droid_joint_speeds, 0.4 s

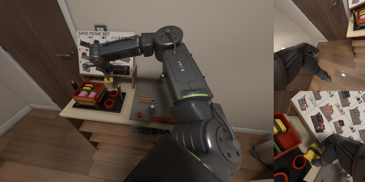R joints 120 38 -123 90 76 -76 84, 608 -257 998, -6 -7 -100, 83 -56 -1, 28, tips 12 10 105, 13 64 105, 5 38 52, -9 35 47, -18 35 43. L joints 9 117 19 115 107 -70 33, 429 342 1163, 0 0 -100, -100 0 0, 81, tips 13 10 103, 18 -89 104, 3 -90 105, -11 -90 102, -24 -88 86. Torso joints 655. Base. Head -42 43. Camera 115 -56 1331, 54 -50 -68, -67 -74 0

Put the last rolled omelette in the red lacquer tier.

[-0.17, -0.83, -0.27, -0.93, 0.50, -0.05, 0.27, 0.83, 0.000, 0.000, 0.000, 0.000, 0.000, 0.000, 0.000, 0.000, 0.000, 0.000, 0.000, 0.000, 0.000, 0.000, 0.000, 0.01, 0.00, 0.00, 0.00, 0.00, 0.00, 0.00, 0.00, 0.000, 0.000, 0.000, 0.000, 0.000, 0.000, 0.000, 0.000, 0.000, 0.000, 0.000, 0.000, 0.000, 0.000, 0.000, -0.001, 0.000, 0.000, 0.000, 0.00, 0.00]
